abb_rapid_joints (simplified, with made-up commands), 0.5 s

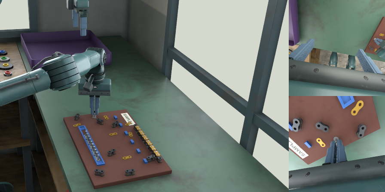R joints 114 18 -114 85 -65 77 -12, 494 -62 37, 0 -1 -100, -95 32 0, 4. L joints 140 23 -127 64 -45 100 -150, 507 202 267, 0 0 -100, 0 -100 0, 110. Torso joints 265. Base. Camera 127 -1281 727, 38 82 -44, 92 -39 7
T_ROB_R: MoveAbsJ [113.9,17.5,-114.2,84.6,-65.4,77.2,-11.9], v10, fine, tool0;
T_ROB_R: g_MoveTo 3.9;
T_ROB_L: MoveAbsJ [140.1,22.9,-127.0,63.8,-44.7,100.3,-150.2], v10, fine, tool0;
T_ROB_L: g_MoveTo 110.0;
Set_torso [265.4];
Set_base [0.0,0.0,0.0];

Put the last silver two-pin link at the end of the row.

T_ROB_R: MoveAbsJ [116.5,19.9,-112.2,85.9,-63.9,80.6,-14.8], v80, fine, tool0;
T_ROB_R: g_MoveTo 0.0;
T_ROB_L: MoveAbsJ [140.1,22.8,-127.0,63.8,-44.7,100.3,-150.2], v10, fine, tool0;
Set_base [-0.1,0.0,0.0];
